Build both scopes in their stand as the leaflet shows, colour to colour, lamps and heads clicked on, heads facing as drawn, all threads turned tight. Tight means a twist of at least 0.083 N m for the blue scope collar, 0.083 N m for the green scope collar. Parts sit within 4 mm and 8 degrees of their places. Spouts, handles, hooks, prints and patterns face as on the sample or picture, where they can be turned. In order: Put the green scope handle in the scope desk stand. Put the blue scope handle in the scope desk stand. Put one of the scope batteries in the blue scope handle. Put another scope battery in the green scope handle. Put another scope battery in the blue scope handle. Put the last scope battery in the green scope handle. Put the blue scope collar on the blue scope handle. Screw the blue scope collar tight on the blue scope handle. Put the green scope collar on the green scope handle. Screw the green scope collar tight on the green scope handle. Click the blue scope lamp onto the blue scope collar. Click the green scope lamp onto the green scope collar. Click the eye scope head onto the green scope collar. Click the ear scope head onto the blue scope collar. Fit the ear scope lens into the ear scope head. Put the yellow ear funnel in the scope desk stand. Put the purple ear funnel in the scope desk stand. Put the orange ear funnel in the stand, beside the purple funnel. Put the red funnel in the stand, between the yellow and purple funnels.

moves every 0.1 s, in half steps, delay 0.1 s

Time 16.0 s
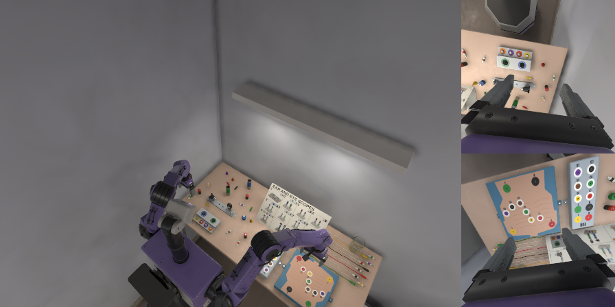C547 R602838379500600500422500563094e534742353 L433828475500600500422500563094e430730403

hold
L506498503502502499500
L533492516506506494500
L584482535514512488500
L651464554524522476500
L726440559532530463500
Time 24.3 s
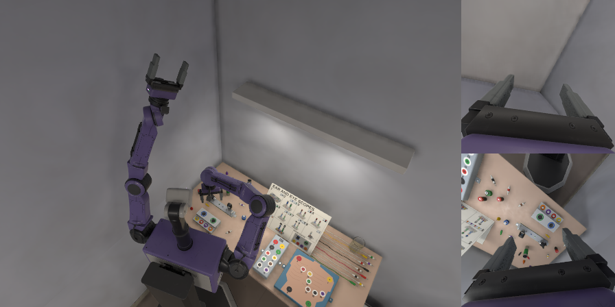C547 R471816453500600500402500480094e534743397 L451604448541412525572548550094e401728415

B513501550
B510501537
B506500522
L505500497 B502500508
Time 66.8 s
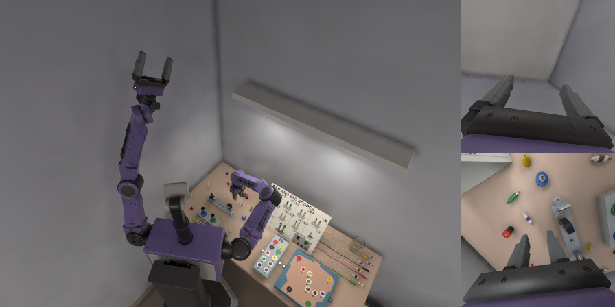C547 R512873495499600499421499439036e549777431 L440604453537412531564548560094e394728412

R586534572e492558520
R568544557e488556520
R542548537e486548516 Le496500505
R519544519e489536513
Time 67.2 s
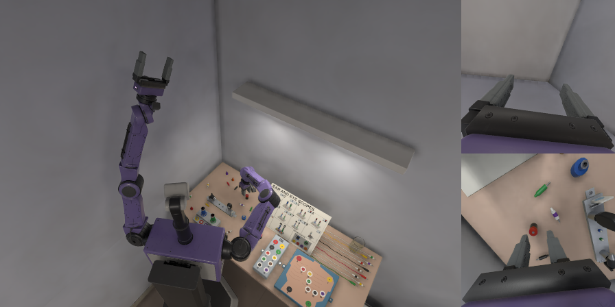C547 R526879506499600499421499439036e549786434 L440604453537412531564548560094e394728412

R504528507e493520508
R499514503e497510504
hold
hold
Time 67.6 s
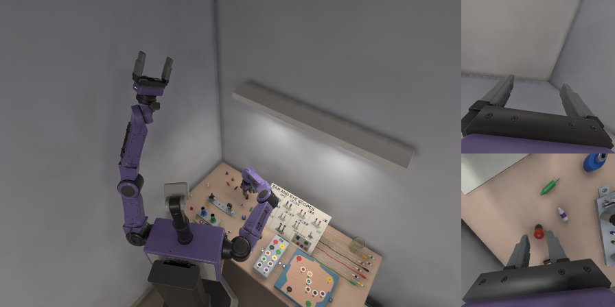C547 R527883508500600500421500439036e547791435 L440604453537412531564548560094e394728412

hold
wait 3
R499516498
R498530496
R498536496
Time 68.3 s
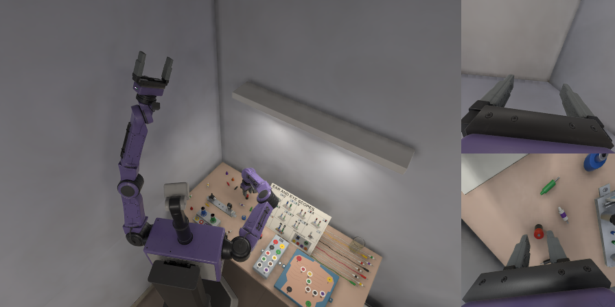C547 R527884508500600500421500439036e547791435 L440604453537412531564548560094e394728413

R496528497
R499516498
R500508500
hold
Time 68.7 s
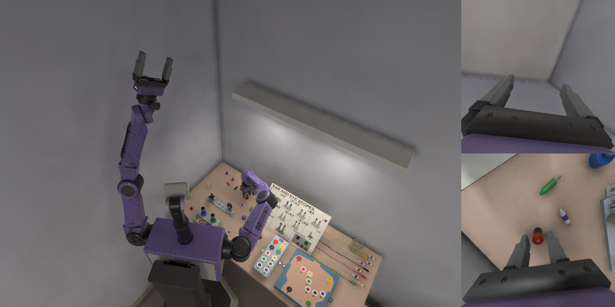C547 R527889507500600500421500439036e546794436 L440604453537412531564548560094e394728413

hold
R500500500
hold
R500500500499500498464
hold
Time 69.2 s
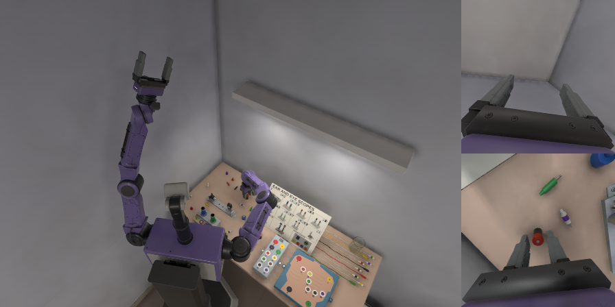C547 R527889507500600500421500439036e546794436 L440604453537412531564548560094e394728413

hold
hold
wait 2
R499478498
R496454497
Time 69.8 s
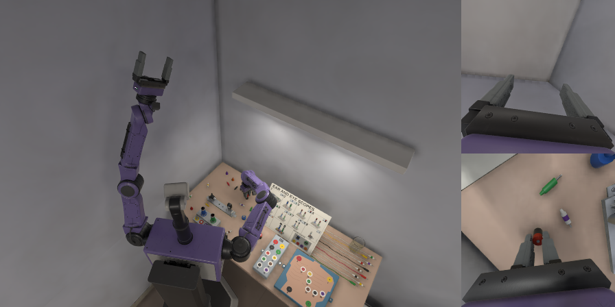C547 R527889507500600500421500439020e546793436 L440604453537412531564548560094e394728413

R476428488
R450418474e512440485
R420426461
R400440451
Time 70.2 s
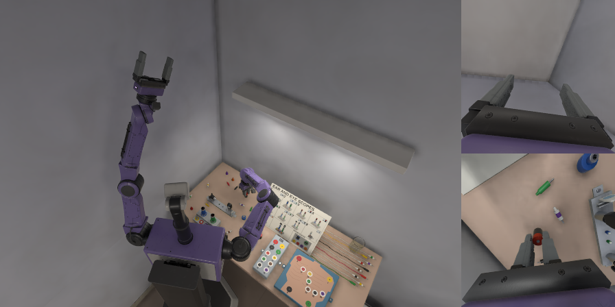C547 R524880506501600500421500439020e547787435 L440604453537412531564548560094e394728413

R387456444
R381464441
R380468439e468456503
R378470440e462462504 Le504500498
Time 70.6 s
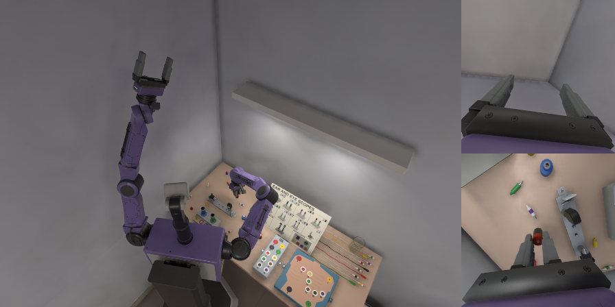C547 R507872497501600500421501439020e545777434 L440604453537412531564548560094e393728413

R381470441
R381470441
R381470441
R378470440e438466508
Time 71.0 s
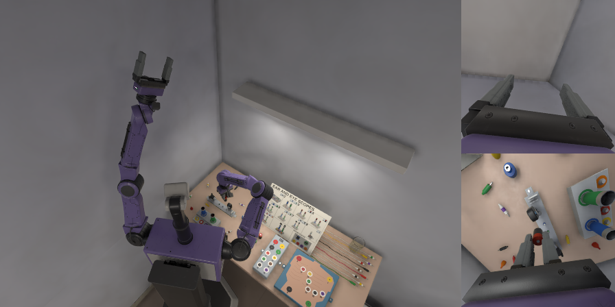C547 R487867488501600500421501439020e537771435 L440604453537412531564548560094e394728413

R380470439e436470507
R382470443e435474505 Le500500500
R392476446
R405482453
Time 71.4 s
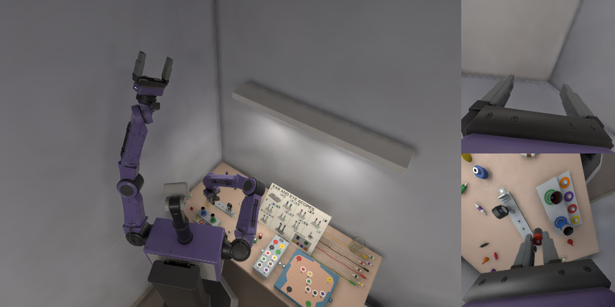C547 R465861477501600500421501439020e524764436 L440604453537412531564548560094e394728413

R431496464
R457508478
R478510489
hold
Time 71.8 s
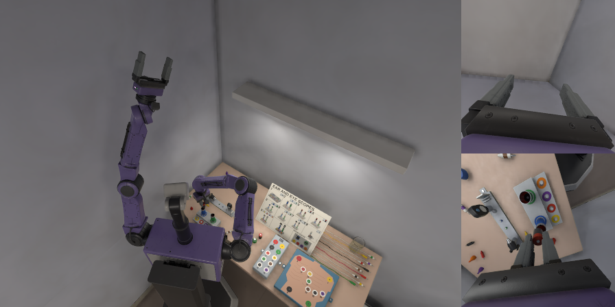C547 R455860472501600500421501439020e518763436 L440604453537412531564548560094e394728413

R497502499501500502500
hold
hold
hold
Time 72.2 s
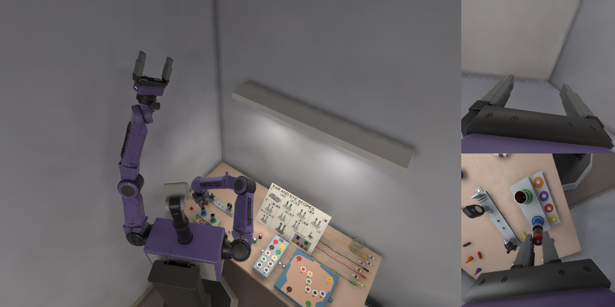C547 R454861471500600500421500439020e517764437 L440604453537412531564548560094e394728413

hold
hold
R502504499
R502510499
R502514499
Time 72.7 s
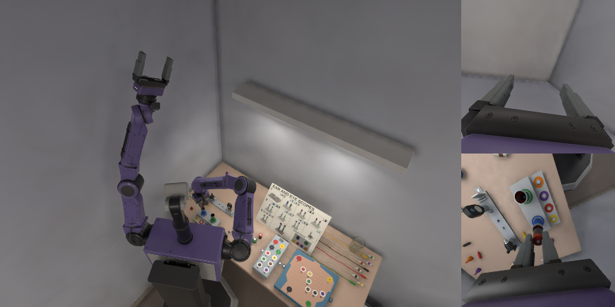C547 R454862471500600500421500439020e517764436 L440604453537412531564548560094e394728413

R502514499
R502514499
R500514500
R499514498
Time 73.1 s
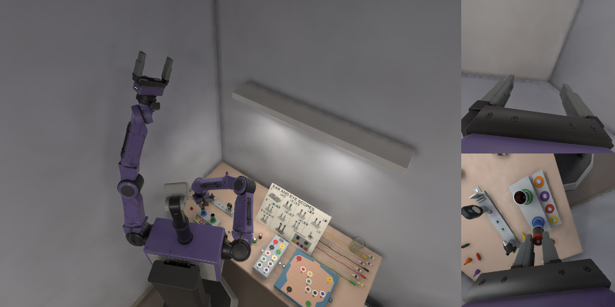C547 R454864471500600500421500439020e517765437 L440604453537412531564548560094e394728413

R500514500
R500514500
R500514500e501512506
R500514500
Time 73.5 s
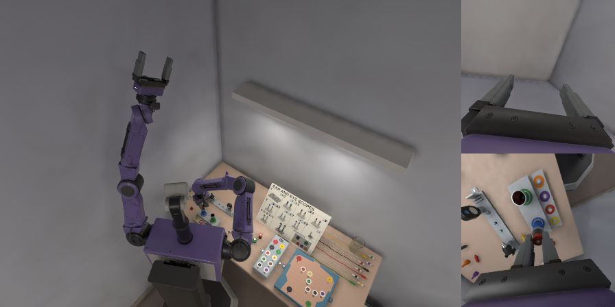C547 R454866471500600500421500439020e516766438 L440604453537412531564548560094e394728413

R500514500
R500514500
R500514500
R500514500
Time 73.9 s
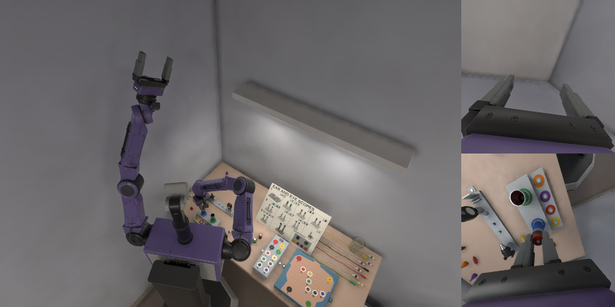C547 R454869471500600500421500439020e516768439 L440604453537412531564548560094e394728413

R500514500
hold
hold
hold
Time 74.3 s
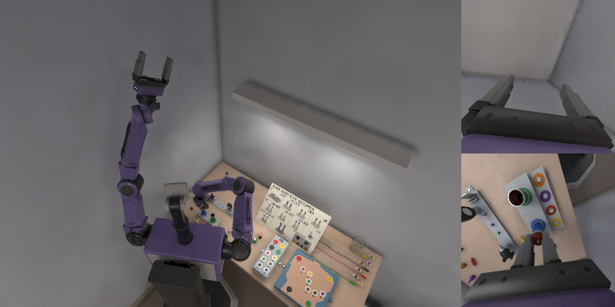C547 R454871471500600500421500439020e515769439 L440604453537412531564548560094e394728413

hold
R500502500500500500516
hold
hold
hold
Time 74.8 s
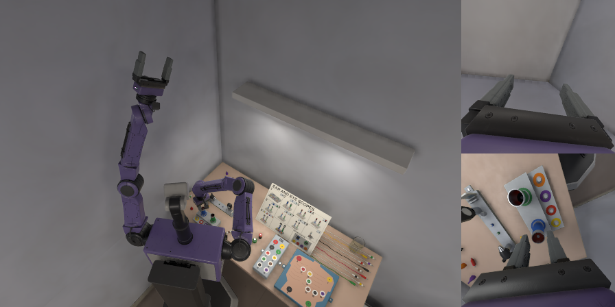C547 R454871471500600500421500439036e515769439 L440604453537412531564548560094e394728413

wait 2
R499476498
R507456496
R537446485e544462477
R573454471e571458467
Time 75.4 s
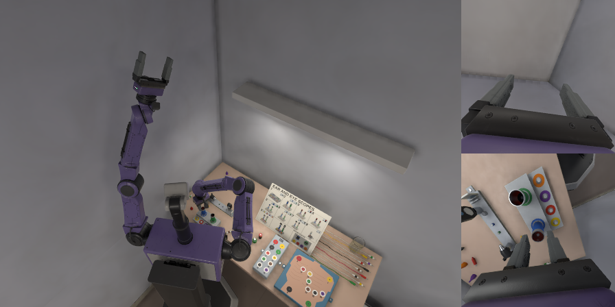C547 R454869471500600500421500439036e516767438 L440604453537412531564548560094e394728413

R602476458e592464460
R619500451e597472458
R628518446e601484456
R629526445e599490452
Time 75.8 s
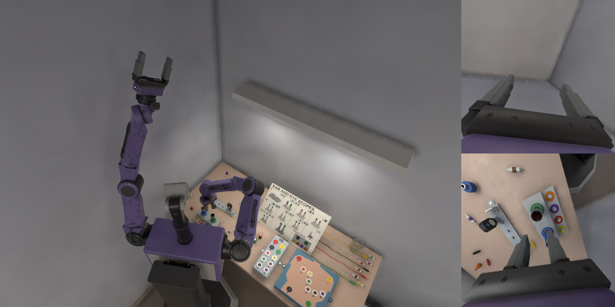C547 R470864465500600500421500439036e533760431 L440604453537412531564548560094e394728412

R629528445e599496448
R629530445e598502441
R629530445e599508434
R631530444e597512426
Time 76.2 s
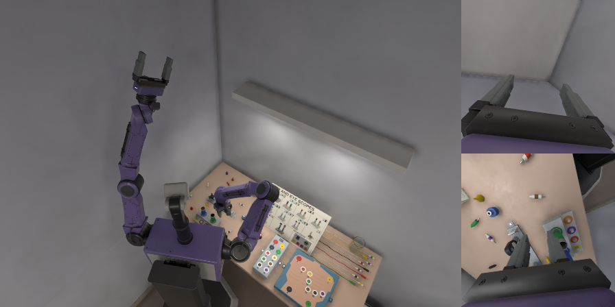C547 R489868457500600500421500439036e545760424 L440604453537412531564548560094e394728413

R631530444e595518418
R629528445e592524409
R629530445e589530399
R629530445e583536388
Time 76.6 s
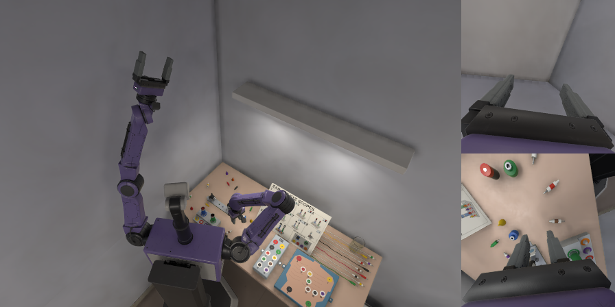C547 R510872449499600500421500439036e562762411 L440604453537412531564548560094e394728413

R631530444499502498500e577542380
R628530446e565544375
R616530450e548540389
R598530455e529530410
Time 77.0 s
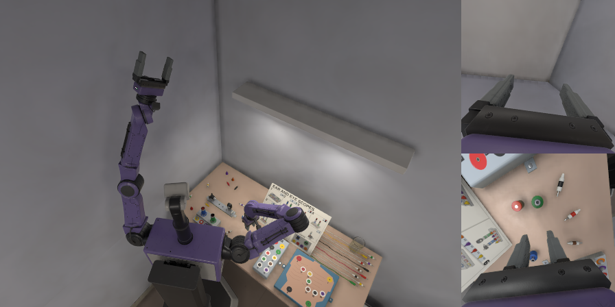C547 R531877440499600500420500440036e575769391 L440604453537412531564548560094e394728413

R571532467e516522444
R546530480
R526522489
R513512495
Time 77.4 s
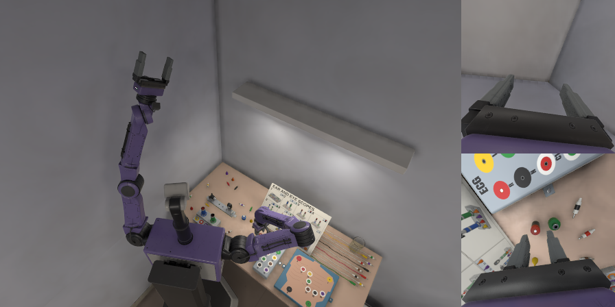C547 R544882434499600500420500440036e579773380 L440604453537412531564548560094e394728412

hold
hold
hold
hold
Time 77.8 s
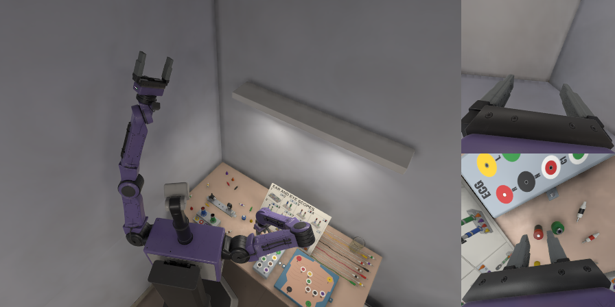C547 R546883434500600500420500440036e580774380 L440604453537412531564548560094e394728412

hold
R500516500
R497530499500498500500
R497534499
R497528499e507528505
